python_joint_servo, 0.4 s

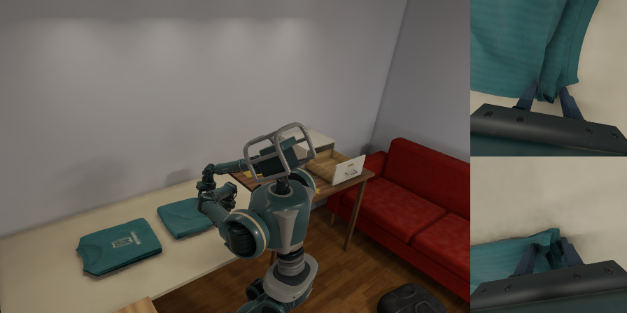R joints 83 24 -110 45 -76 58 41, 642 -241 798, 17 10 -98, -36 -92 -15, 47. L joints 80 -22 -109 55 -101 74 61, 444 -165 798, 20 8 -98, -34 -93 -14, 45. Torso joints 374. Base. Camera -430 990 1944, 50 -73 -46, -81 -59 5
right.servo_j([1.443, 0.425, -1.920, 0.792, -1.323, 1.014, 0.709])
right.gripper.move(0.047)
left.servo_j([1.396, -0.388, -1.911, 0.951, -1.769, 1.296, 1.065])
left.gripper.move(0.045)
torso.move(0.374)
base.move(0.000, 0.000, 0.000)

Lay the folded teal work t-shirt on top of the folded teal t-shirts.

right.servo_j([1.434, 0.418, -1.907, 0.783, -1.314, 1.000, 0.696])
right.gripper.move(0.036)
left.servo_j([1.402, -0.375, -1.923, 0.977, -1.782, 1.296, 1.083])
left.gripper.move(0.035)
